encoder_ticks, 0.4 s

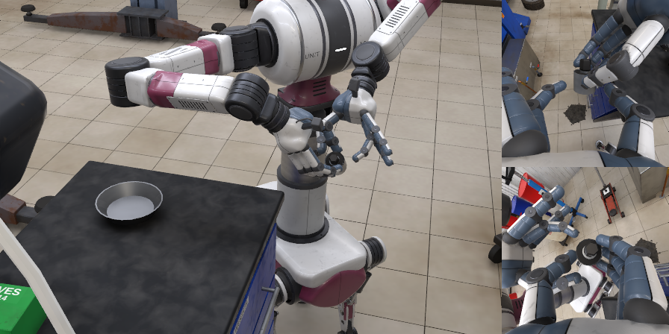R joints 104 77 87 108 128 59 -89, 509 -263 162, 27 71 -65, 49 -68 -54, 35, tips 0 -21 144, 23 25 146, 0 31 151, -23 25 147. L joints 134 -5 58 104 42 23 15, 497 -234 162, 50 -68 -54, -81 -58 -2, 59, tips 0 39 145, 23 -102 130, 0 -38 146, -23 -102 130. Torso joints 258. Camera 1372 -939 824, -74 41 -54, 49 87 0
3234,2921,3043,3280,3506,2723,1039,35,0,-21,144,23,25,146,0,31,151,-23,25,147,3573,1992,2707,3231,2528,2312,2220,59,0,39,145,23,-102,130,0,-38,146,-23,-102,130,258

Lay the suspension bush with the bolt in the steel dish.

3271,2999,3036,3305,3436,2772,1104,20,0,-12,141,23,24,146,0,16,148,-23,25,147,3670,2086,2721,3368,2556,2317,2228,60,0,39,145,23,-102,130,0,-38,146,-23,-102,130,258
